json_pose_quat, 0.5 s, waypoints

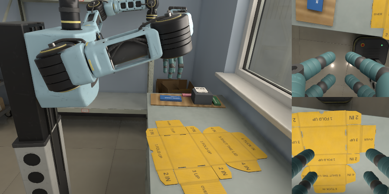R 426 61 1113, 0 0 -100, 0 100 0, 69, tips 19 -43 131, 19 43 131, -19 43 131, -19 -43 131. L 386 407 1174, 0 0 -100, 0 -100 0, 13, tips 19 14 131, 19 -15 131, -19 -15 131, -19 15 131. Base. Camera 208 -713 1331, 13 91 -38, 99 -13 3
{"right": {"position": [0.426, 0.061, 1.113], "rotation": [0.002, 0.000, -1.000, 0.001], "gripper": 0.069, "thumb": [0.019, -0.043, 0.131], "index": [0.019, 0.043, 0.131], "middle": [-0.019, 0.043, 0.131], "ring": [-0.019, -0.043, 0.131]}, "left": {"position": [0.386, 0.407, 1.174], "rotation": [0.001, 1.000, 0.000, -0.002], "gripper": 0.013, "thumb": [0.019, 0.014, 0.131], "index": [0.019, -0.015, 0.131], "middle": [-0.019, -0.015, 0.131], "ring": [-0.019, 0.015, 0.131]}, "base": [0.000, 0.000, 0.000]}

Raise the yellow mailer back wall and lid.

{"right": {"position": [0.425, 0.062, 1.114], "rotation": [0.001, 0.000, -1.000, 0.001], "gripper": 0.070}, "left": {"position": [0.430, 0.360, 1.137], "rotation": [0.207, 0.974, 0.030, 0.089]}}
